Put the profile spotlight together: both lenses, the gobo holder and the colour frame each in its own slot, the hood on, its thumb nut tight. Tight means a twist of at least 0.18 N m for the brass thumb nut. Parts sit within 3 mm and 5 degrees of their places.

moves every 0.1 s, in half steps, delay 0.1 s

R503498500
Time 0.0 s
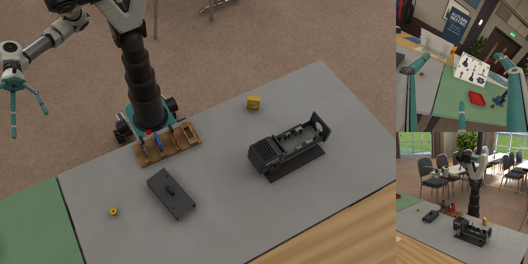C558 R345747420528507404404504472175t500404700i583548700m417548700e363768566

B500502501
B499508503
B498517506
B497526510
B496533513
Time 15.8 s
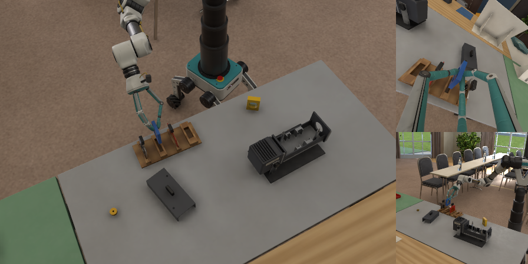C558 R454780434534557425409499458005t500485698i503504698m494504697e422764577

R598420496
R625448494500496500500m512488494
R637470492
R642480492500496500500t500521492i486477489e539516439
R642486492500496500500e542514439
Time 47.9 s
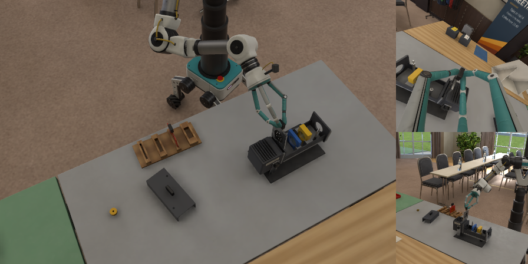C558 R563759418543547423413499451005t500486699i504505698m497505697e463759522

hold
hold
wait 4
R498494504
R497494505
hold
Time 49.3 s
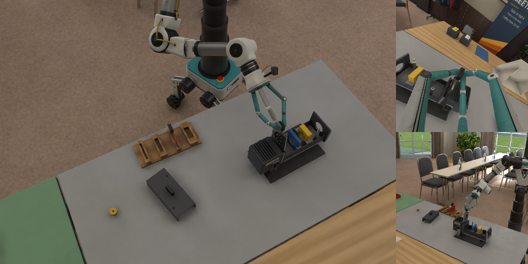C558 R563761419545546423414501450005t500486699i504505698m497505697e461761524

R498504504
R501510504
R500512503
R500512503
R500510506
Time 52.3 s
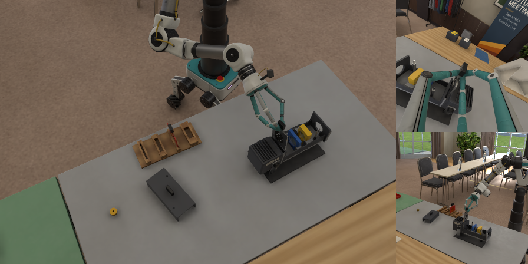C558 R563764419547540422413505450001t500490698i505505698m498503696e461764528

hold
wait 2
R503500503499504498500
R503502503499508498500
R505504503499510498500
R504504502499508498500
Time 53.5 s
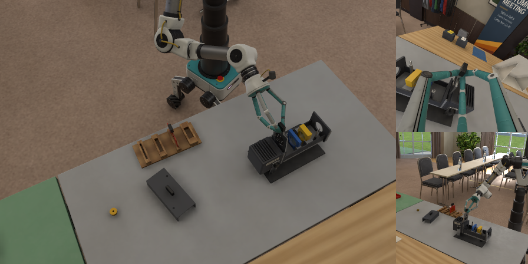C558 R564767418543539419411506456001t500490698i505505698m498503696e466768531

hold
R500498503
R498500504502500499500
R498502504
R500502506
R501504504
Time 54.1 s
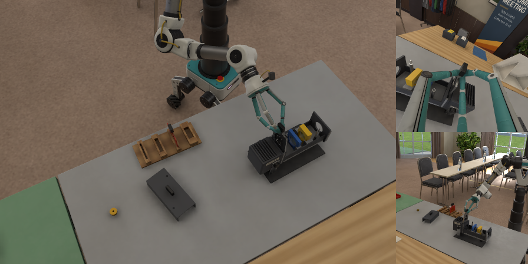C558 R563768418543540419411507456001t500490698i505505698m498503696e466768532

R501506504
R500506503
R500506503
hold
hold
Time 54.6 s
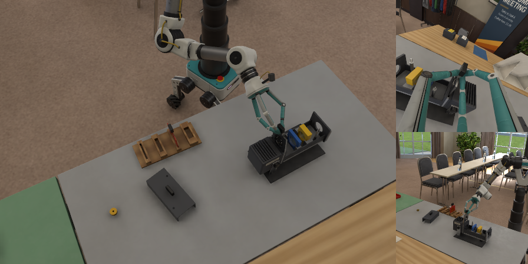C558 R564770419543540419411507456001t500490698i505505698m498503696e466769533

hold
hold
R498500504503498500500e489492491
R498502504e485490489
R495502510503498500500e483492493
R493502514
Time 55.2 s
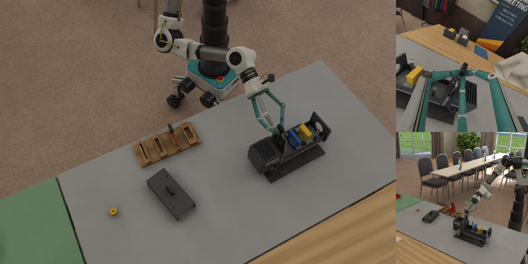C558 R563771419544541420411508455001t500490698i505505698m498503696e464768532

R495502512504500502500
R498506504505500503500
R505508496510500505500
R508512491512500508500
R508510488514500509500
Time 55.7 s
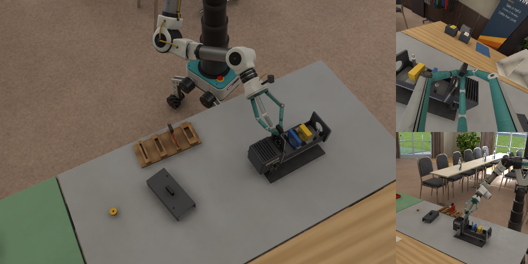C558 R563773419543546422411508455001t500490698i505505698m498503696e465767530

R506512489512500508500
R505506493510500505500
hold
hold
hold
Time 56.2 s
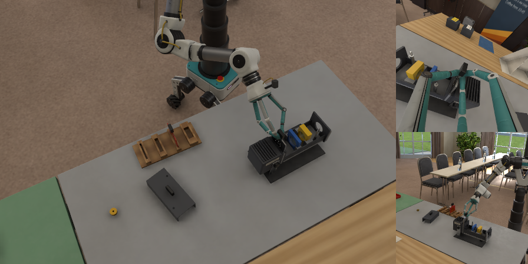C558 R564775417541552425411507456001t500490698i505505698m498503696e467765526

hold
hold
R500498503
R501498502
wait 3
R501518504
R501538504
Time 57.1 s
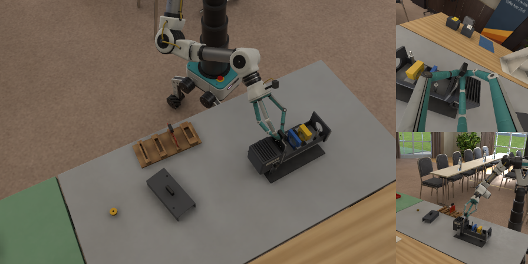C558 R564776417541552425410507456001t500490698i505505698m498503696e467765526

R501552504e498512515
R500550503
R500538503
R498528504t500516494i481487490m515490492
Rt500510497i488491494m507494496
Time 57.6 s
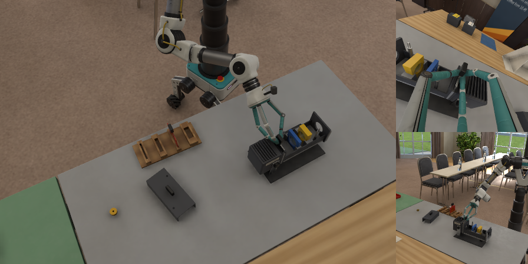C558 R564784417541552425411507456001t500490698i506505698m500502696e467767529

Rt500497500i502500499m491503501
Rt500488501i512506500m480509503
Rt500487502i511506501m476510504
R500514500t500489502m471512506
Rt500497501m467512506
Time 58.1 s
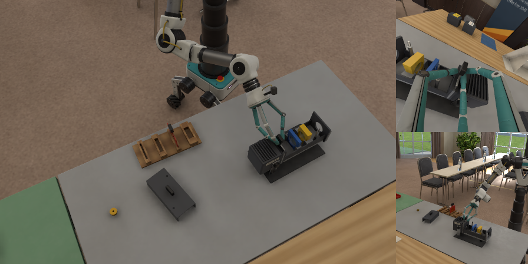C558 R565784418541552425411507456019t500478699i518510699m501504694e468767529

Rm464513506
Rm461514506
Rm459515506
Rm457515506
Rm455516505
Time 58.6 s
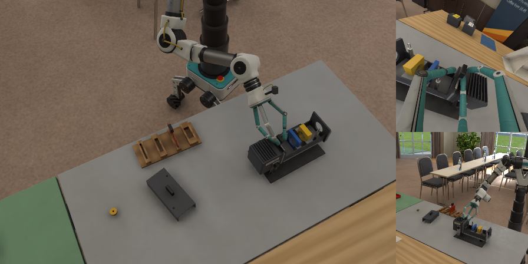C558 R565783417541552425411506456024t500476700i519511700m494507696e468767528

Rm453516504
Rm452517504
Rm452516503
Rm453515503
Rm453515503
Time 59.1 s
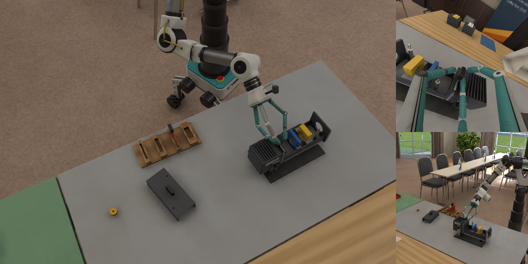C558 R565782417541552425411506456028t500476700i519511700m488509699e468766528

hold
R494528505m453514502
R493522504
R493516504
R491514505m455512501
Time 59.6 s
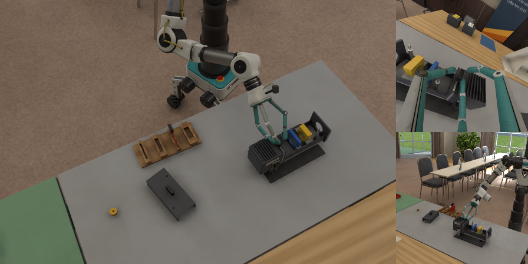C558 R565782417541552425411506456031t500476700i519511700m484510700e468766528

R491514505
R493516504
hold
Rm465511502
Rm467511502
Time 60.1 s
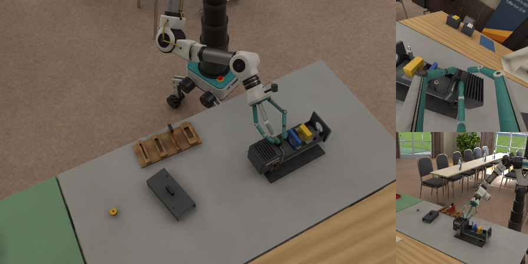C558 R564780417541552425411507456036t500476700i519511700m475511700e468766528

Rm468511502
Rm469511502
hold
R497514503m470511503
R497494503m471511503
R495470507m472511503e488486489
R492444512m475510502e483480483
R477428523m482507501e467476484
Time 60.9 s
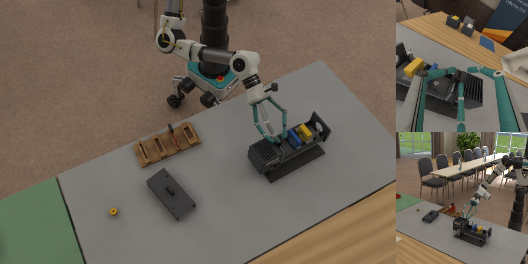C558 R564777417541552425410507456045t500476700i519511700m463516702e466765526

R448430532m496503500
R414444538500500503500t500503499i497498499m502505497
R388472542t500510497i489494496m517497496
R376494540501500504500t500499500i501501500m499506497e382478545
R370508540501502504500m501502499e380478557
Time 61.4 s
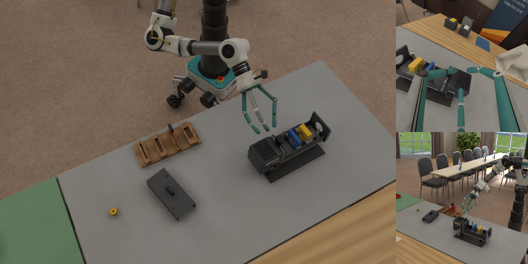C558 R549767423540553425410506456039t500483698i513508698m460521700e449761530

R369510538i508505502m501500500e387476565
R370512540501502504500m510494500e396480575
R369512538t500499500i502501500m510494500e404480584
R369512538501502504500m510494500e411480589
R367512540t500499500m510494500e417478594
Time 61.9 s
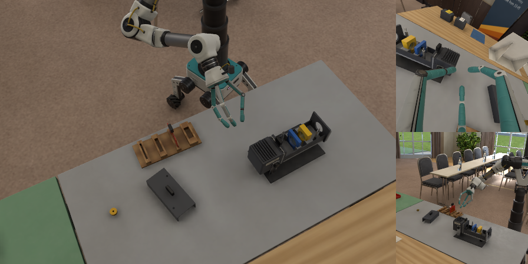C558 R521771431539554426410505457046t500476700i521512699m466519699e427757546

R367512540501502504500m510494500e424476596
R369514538501502504500t500503499i496497499m503499499e428472597
R367514537500502506500t500499500i501500500m504498500e436466596
R367514537500502506500m502499500e438462597
R366514538e443456595
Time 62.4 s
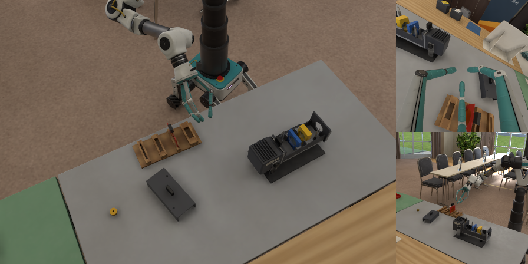C558 R493774438537556426410502457037t500476699i520511699m476514699e412751567

R371514538501502504500
R379514535i501501500e469472583
R398516529501502504500e495504573
R431526521e515526553
R465528512e518528530
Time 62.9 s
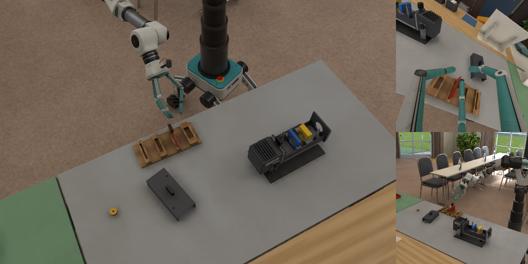C558 R468778445535557426409500458039t500474700i523513699m478513699e407747584

R488522505
hold
hold
hold
hold
